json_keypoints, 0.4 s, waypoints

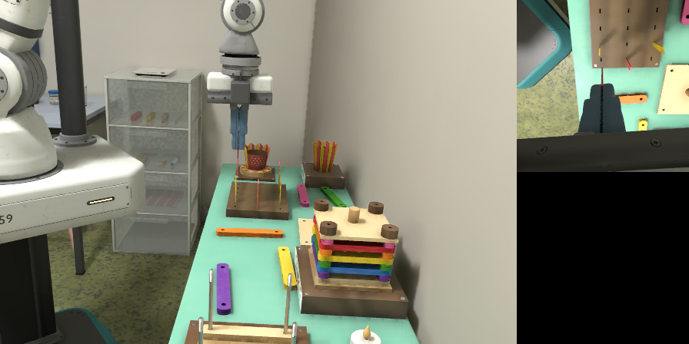R 278 331 829, 0 1 -100, 57 82 1, 0. Camera 932 -148 1040, -74 60 -31, 61 79 5
{"arm": {"points": [277.8, 329.8, 948.6, 271.8, 323.1, 828.5, 283.5, 339.8, 828.7]}}

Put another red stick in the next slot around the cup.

{"arm": {"points": [205.8, 382.2, 957.8, 202.2, 380.4, 837.4, 206.0, 400.4, 838.8]}}
